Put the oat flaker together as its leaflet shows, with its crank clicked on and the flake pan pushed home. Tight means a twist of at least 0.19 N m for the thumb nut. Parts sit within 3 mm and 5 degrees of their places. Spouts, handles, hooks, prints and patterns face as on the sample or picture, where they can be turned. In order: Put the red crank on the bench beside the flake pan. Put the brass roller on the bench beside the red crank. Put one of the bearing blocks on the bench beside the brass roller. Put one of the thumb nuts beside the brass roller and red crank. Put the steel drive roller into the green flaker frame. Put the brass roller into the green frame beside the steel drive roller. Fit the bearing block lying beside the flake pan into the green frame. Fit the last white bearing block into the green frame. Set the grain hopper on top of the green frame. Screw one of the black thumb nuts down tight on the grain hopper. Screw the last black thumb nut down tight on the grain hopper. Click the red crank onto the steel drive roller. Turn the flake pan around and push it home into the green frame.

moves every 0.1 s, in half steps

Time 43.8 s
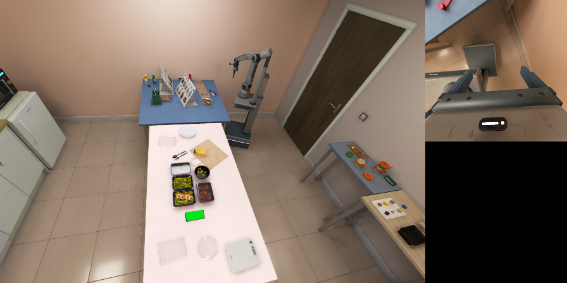C545 R620791886500600500518500598110e665695820

hold
R500496500
R500482500e500482500
R500466500e500464500
R500452500e500454500
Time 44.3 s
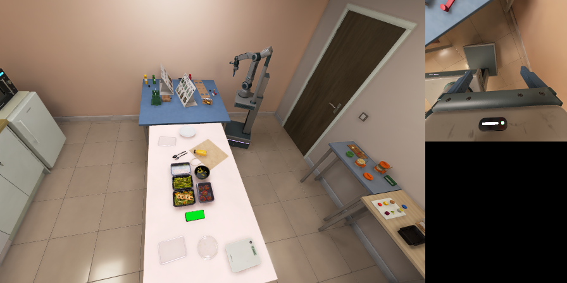C545 R620787886499600500518500598110e666692820

R500444500e503456496
R500448500e504456498
R500456500e500456500
R500458500e498456501
R500456500e500456500
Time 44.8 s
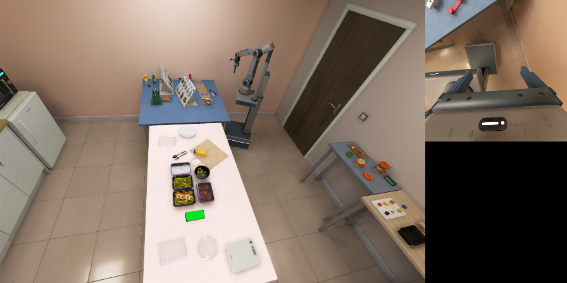C545 R620774886500600500518500598110e666680820

R500460500e499456503
R500472500e496458504
Re496474504
R500498500
hold
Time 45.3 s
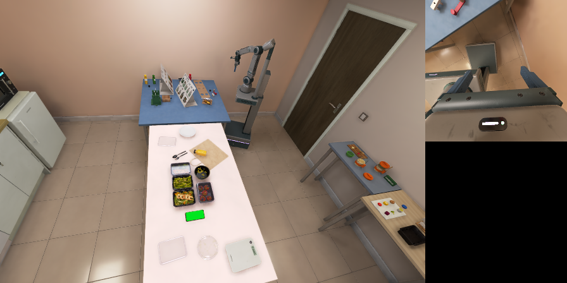C545 R620769886500600500518500598110e665672820

hold
hold
B502500500
B511500500
B526500500
B541500500
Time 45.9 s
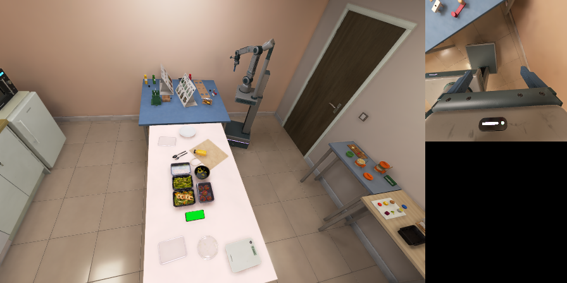C545 R616768887499600500518500598110e661673821

B550500500
B550500500
B541500500
B526500500
B509500503
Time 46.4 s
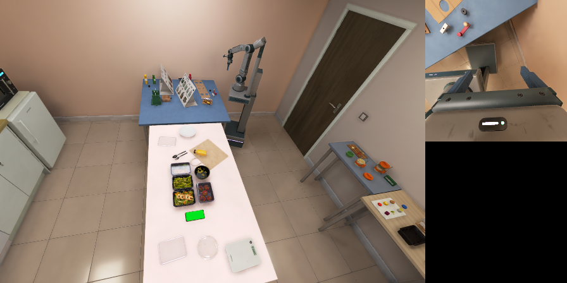C545 R593769891500600500518500598110e640673825

B500500514
B497500531
B499500550
R495500498 B500500563
B501500570
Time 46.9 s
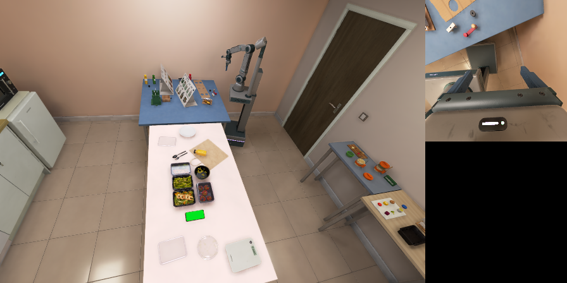C545 R588768885499600500508500600110e640673823

B500500573
B500500571
B500500565
B500500554
B500500539
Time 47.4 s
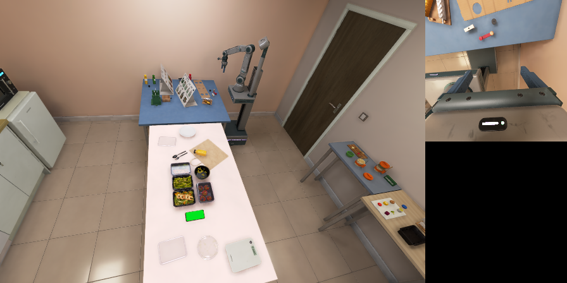C545 R574768868499600500484500599110e640673821

B500500521
R502500502
hold
hold
hold
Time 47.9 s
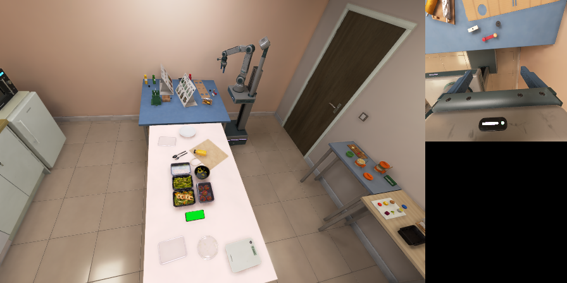C545 R572768864499600500478500598110e640673820

hold
hold
R498508498498506500497
R496520494498514498491
R491536489496524496500
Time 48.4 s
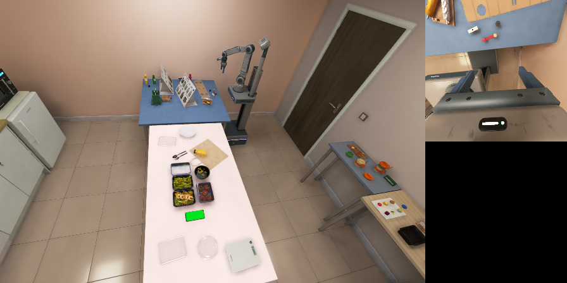C545 R572770863500600499483501599101e638673821

R487546485494530496493
R487554485494534494500
R487556485494536494493
R487556483494538494500
R487556483493538492494
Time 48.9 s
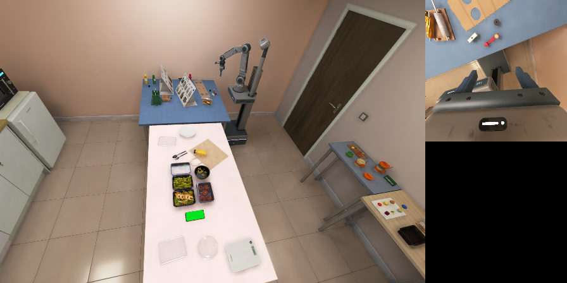C545 R569782860503600494510506599087e626673825

R487556483493538492500
R485556483493538492493
R485556483493538492500
R487556483495538490493
R487556485495538490500
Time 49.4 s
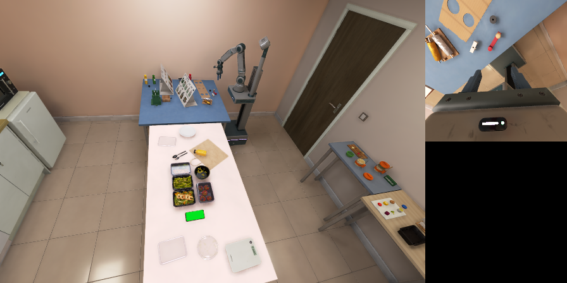C545 R565797855507599486543510590067e611676829

R487556483495536490493
R485556483495536490500
R485556483495536490493
R487556485497536488500
R487556485497536488494
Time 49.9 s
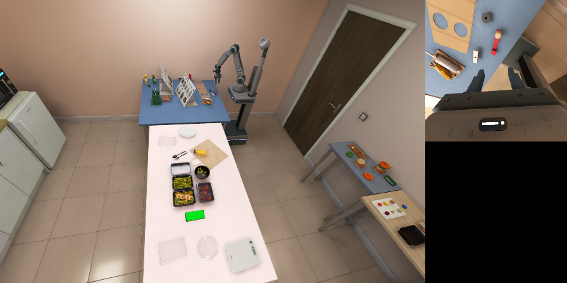C545 R561813851511597478573507568053e594683833

R487558483497536488500
R487564483497534488497
R493572484497526490500
R497574486498518494500
R501562490500510498500
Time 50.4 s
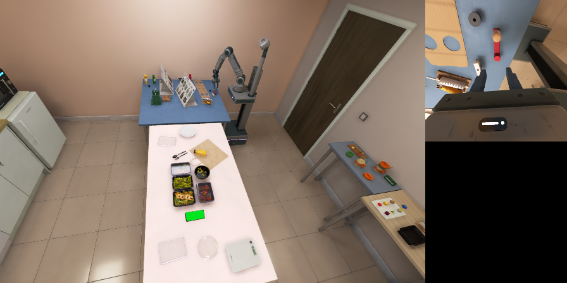C545 R559830846514595473588500547044e578694838

R502544494
R502522496
R500508498500500500500
R500500500
hold
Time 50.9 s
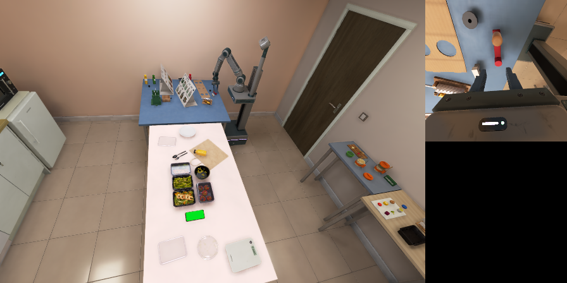C545 R559836845514595472589500545044e574698840

hold
R506512502
R510526501500502500500
R512536497
R510538493500502500500
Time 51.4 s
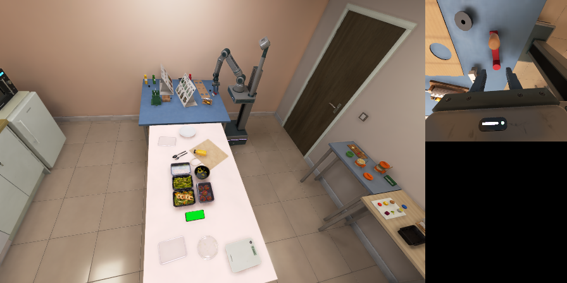C545 R561842845514595472590500545044e572701843

R507538491
R505536492
R503532492
R503526492
R504516494
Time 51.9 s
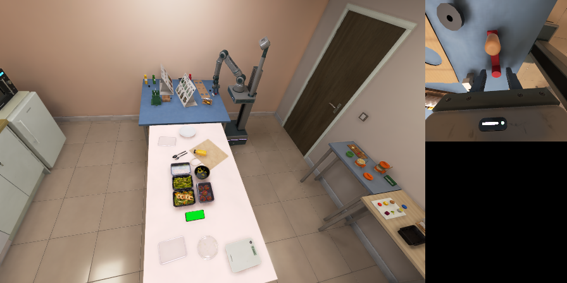C545 R562850843514595472590500544044e567707847

hold
hold
R500498500500500500460
R500498500500500500460
R500500500500500500474
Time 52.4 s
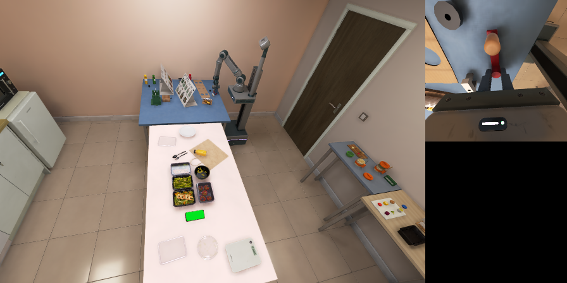C545 R562850843513595472590500544020e567708847

hold
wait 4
R500482500
R498464498
R489444491500504500500
R477436480500508500500
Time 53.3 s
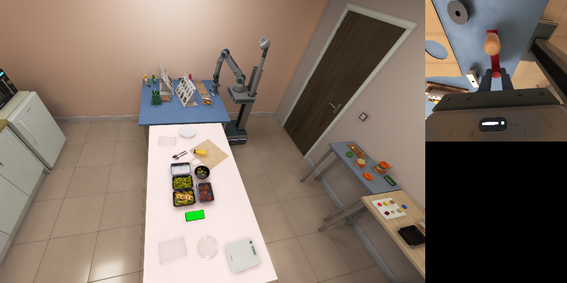C545 R561844842513595472590500543020e570703843

R455436461502514500500
R438444442504518500500
R429452435504520500500
R433460439502520502500
R449470455500516502500
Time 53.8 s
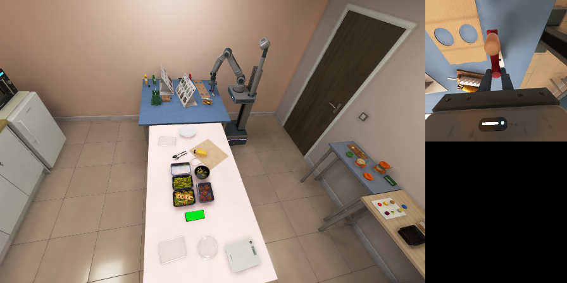C545 R545829827508596473596499528020e575694827

R466480470500510500500
R483490485
hold
R500500500500500502500
R500500502
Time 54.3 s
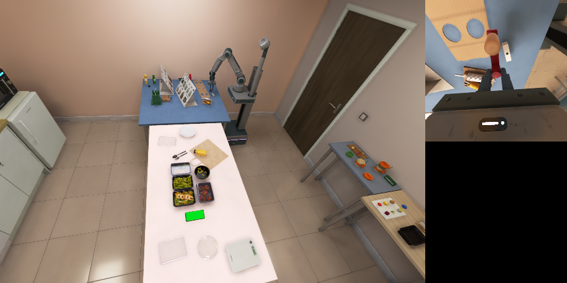C545 R542827825507596472597500525020e576694824

hold
B501500500
B507500500
B520500500
B535500501
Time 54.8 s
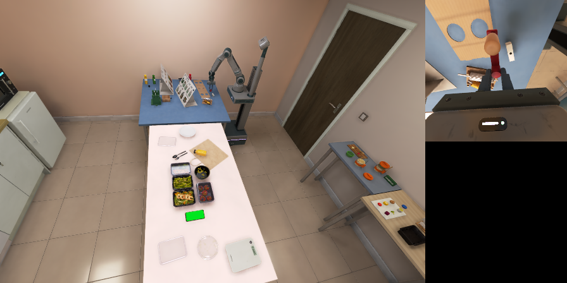C545 R538827824507596472597500525020e573693823

B549500501
B558500501
B563500501
B563500501
B560500501
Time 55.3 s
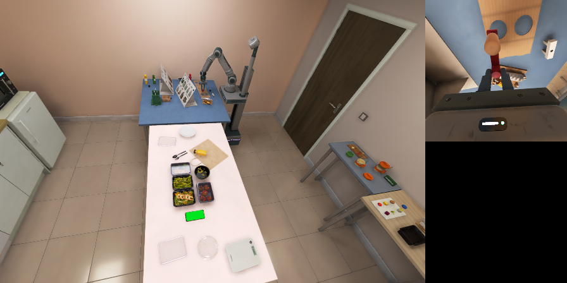C545 R508827817507596472597500525020e545693817

B554500500
B544500500
B530500500
B515500500
hold
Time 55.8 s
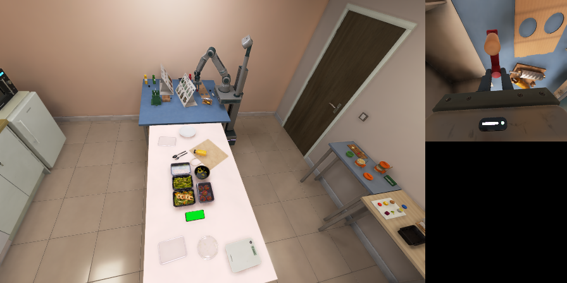C545 R491827813508596473597500525020e526693812

hold
hold
hold
hold
hold
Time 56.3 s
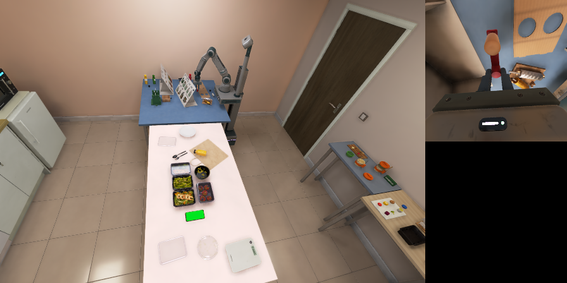C545 R492827813507596472597500525020e526693812

R498482498
R494464494500502500500
R487436489500504500500
R485414485500506500500
R481398483
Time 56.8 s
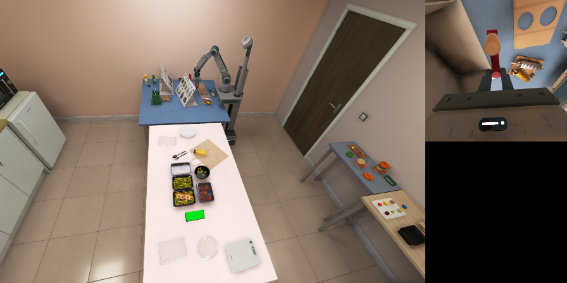C545 R489813811506596472598500522020e534688809

R481394483500506500500
R479394483502506500500
R479392483500506500500
R479392481500506500500
R479394481500506500500
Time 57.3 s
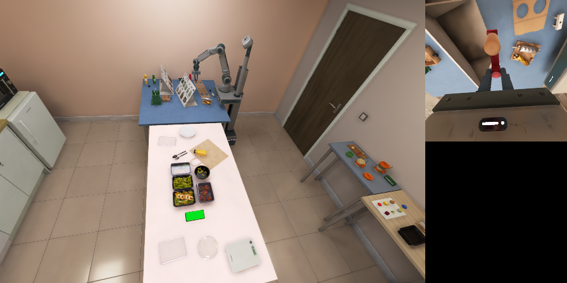C545 R484785806505596473599500517020e551679806

R470402472500508500500
R457414463500512500500
R440448448502518500500
R428484437502522500500
R423522431500522500500
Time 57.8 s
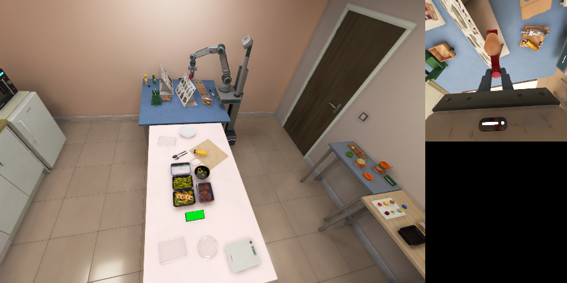C545 R473770796502596473600499505020e552679802

R425546435500522502500
R428560439500522502500
R430562439500522502500
R430564437500520502500
R432566438500520504500
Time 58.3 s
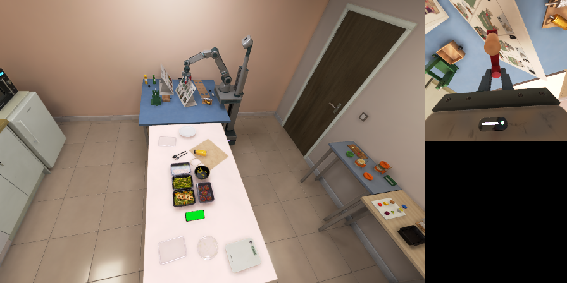C545 R454784779497596473599499486020e535688794

R432566440500520504500
R432568442498520502500
R434570442498520502500
R436574444498520502500
R438576446500520502500
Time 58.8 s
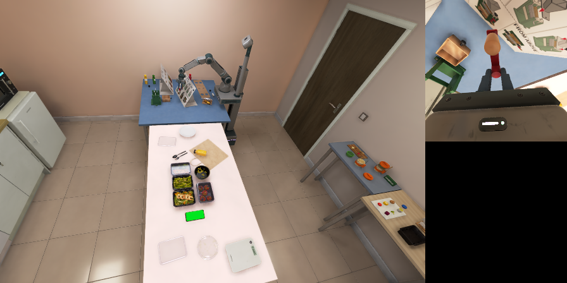C545 R436804762491596473594500467020e520703784

R438578448500518502500
R438580450498518502500
R440582450498518502500
R442584450498516502500
R445584452498516502500
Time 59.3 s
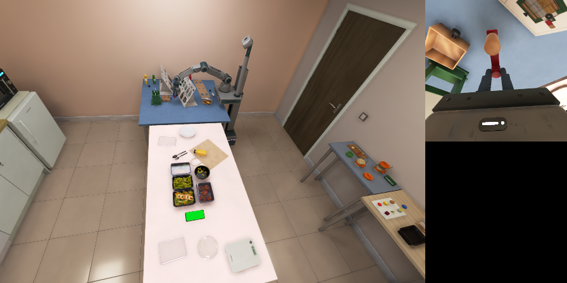C545 R421825748487596474588500453020e507724775

R449582457498514502500
R458580465498512502500
R470576476498508502500
R481570487500506502500
R490554497
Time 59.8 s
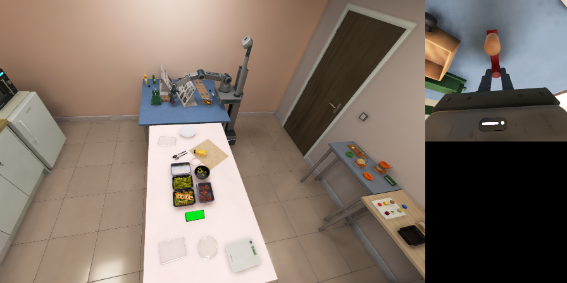C545 R413844741484595475584500446020e500746771

R496540500
R500522500
hold
hold
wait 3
R500502502
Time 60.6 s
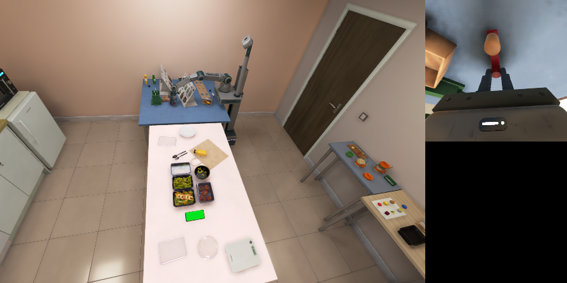C545 R412848741483595475584500446020e499751771

R500506502
R500510500
R500510500
R500510500
R500508500
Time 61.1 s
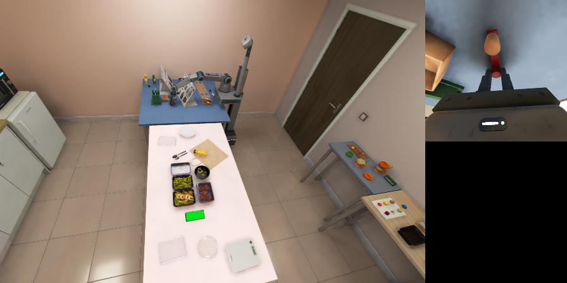C545 R412850741483595474584500446020e499752771

R500500500
hold
hold
hold
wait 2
R502500500500500500520
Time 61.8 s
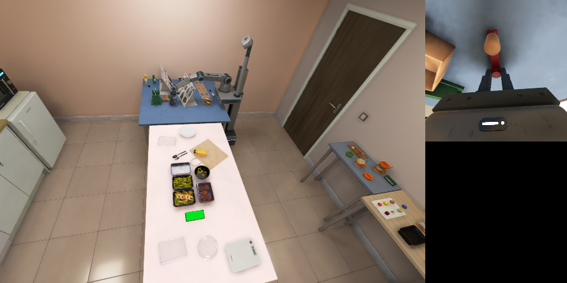C545 R412850741483595475584500446020e499752771

hold
hold
hold
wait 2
R502486504
R505472508
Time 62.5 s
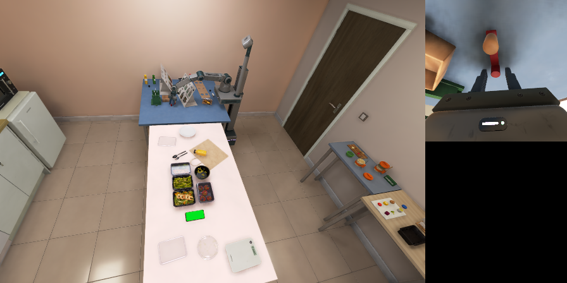C545 R413849742483595475584500446040e499751771

R505450510
R505436508
R502426504
R502428500
R500444500
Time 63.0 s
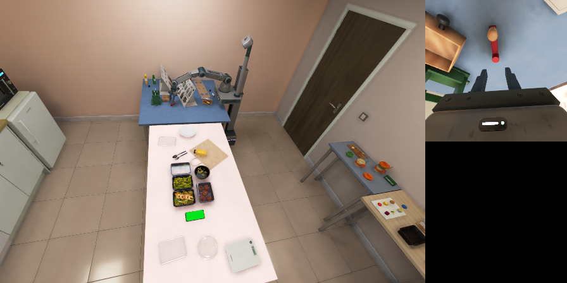C545 R414832743483595474584500446040e502739771

R500464500500500500500
R500482500
R500494500
hold
hold
B496500500
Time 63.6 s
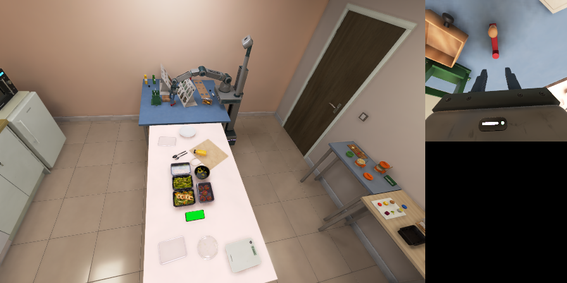C545 R414828743483595474584500446040e503736771

B483500500
B467500500
B455500500
B452500499
B458500499
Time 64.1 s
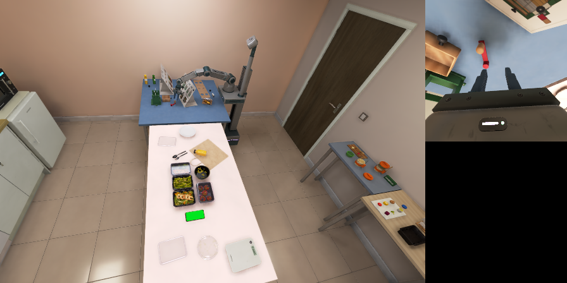C545 R430828747483595474584500446040e519737775

B472500499
hold
hold
hold
hold
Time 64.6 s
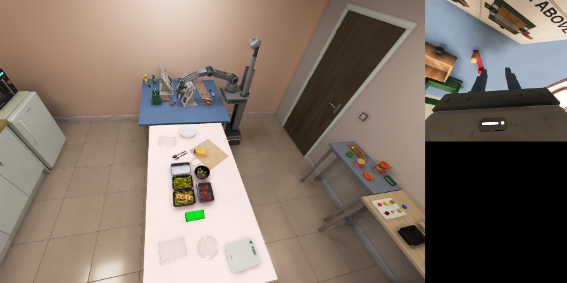C545 R436829748483595474584500445040e525737777

hold
hold
hold
hold
R510484503502496500500
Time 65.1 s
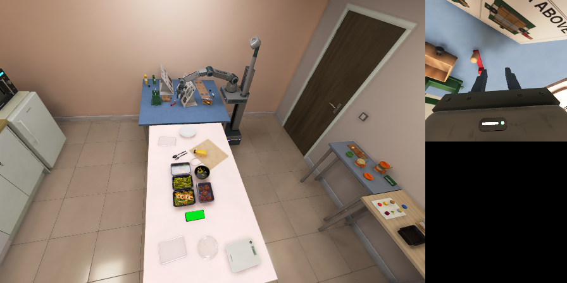C545 R436828749483595474584500445040e525736777

R521468507502490502500
R535440512504484504500
R545424517508480503500
R551410518510476501500
R558406520508474501500
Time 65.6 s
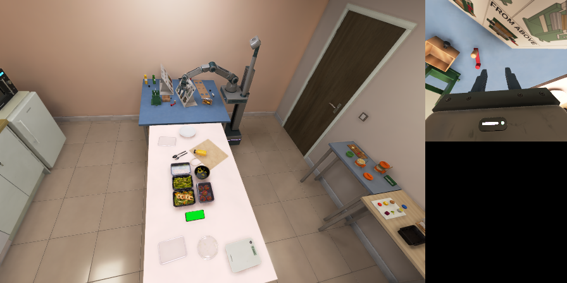C545 R444816751484596477590505456040e533720778

R558404520508472501500
R560404522508472501500
R562408522510470501500
R566412522510468501500
R570422523510466501500
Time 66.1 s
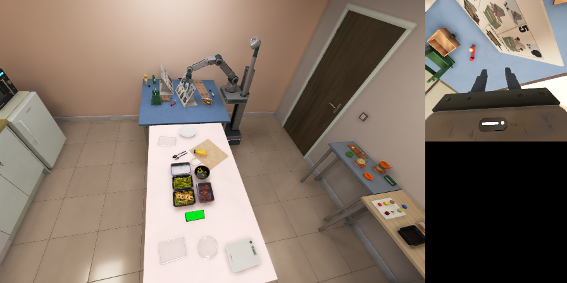C545 R461790757487597481598510484040e549700782

R574436525510464501503
R576454527512464499500
R576468525512464499500
R576486525510462499500
R576498527510462499505
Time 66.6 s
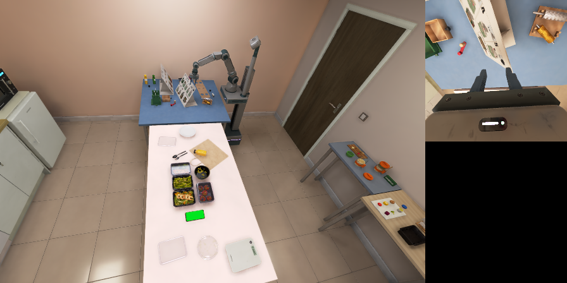C545 R478779763490599486598511513043e565686789

R576510527510462499500
R576522525508464499500
R576540525508464497500
R576556527508464497500
R572570525508464497500
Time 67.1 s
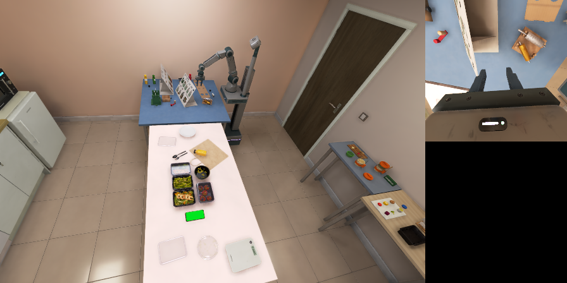C545 R499786770495600492587509548045e574681794

R568582523508466497500
R564590522508468497500
R560594522506470498500
R560594520506472498500
R558594520506472498500
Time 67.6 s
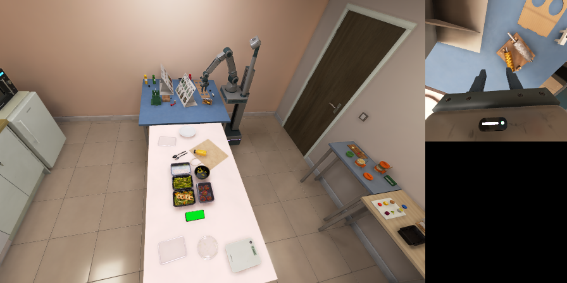C545 R515809776498600497570504571045e571682793

R555596518506474498500
R549596517504476498500
R537590513502482498500
R523582508502488498500
R510564505
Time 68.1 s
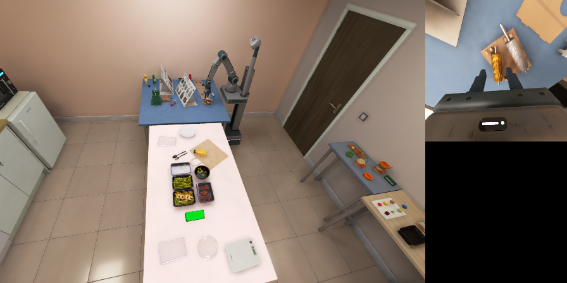C545 R526831779500600500556500583045e556692788

R504544502
R500522500
hold
hold
hold
hold
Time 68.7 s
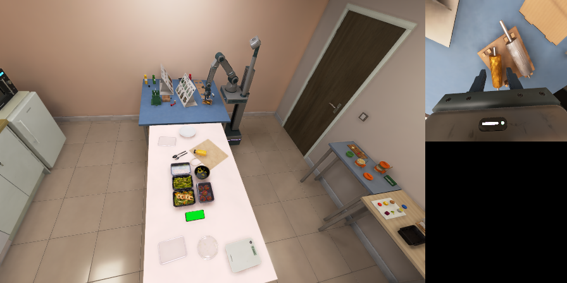C545 R527839780500600500555500583045e551696786

R506514496
R510528493
R508538493500502500500
R504538496
R502534498
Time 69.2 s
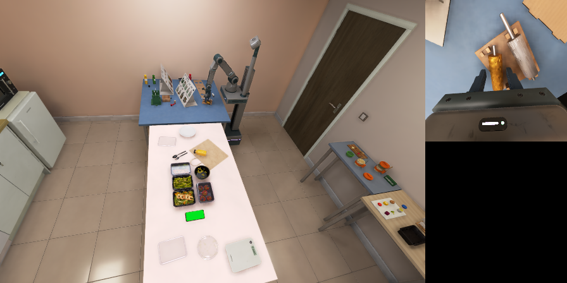C545 R528846778500600500556500583045e546701784

R502530500
R500518500
hold
R500500500
R500500500500500500460
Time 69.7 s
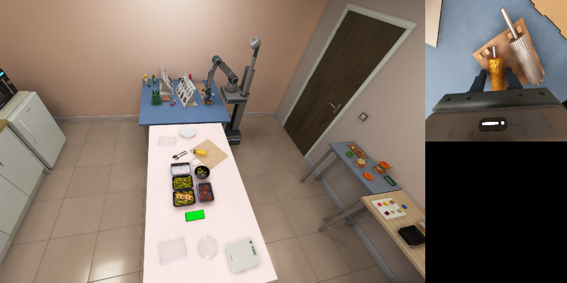C545 R528850778500600500556500583045e543704783

R500500500500500500460
R500500500500500500464
hold
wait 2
R500486502
R500470502
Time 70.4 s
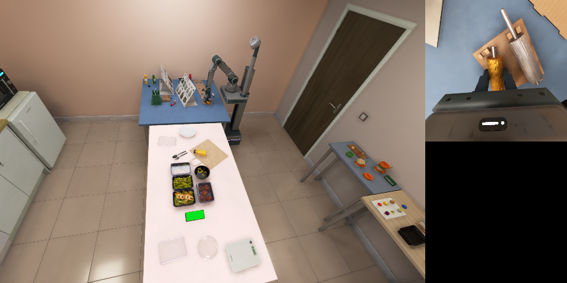C545 R528848778500600500556500583030e544704783

R501452508
R503442520
R505442542
R508450564
R510458582
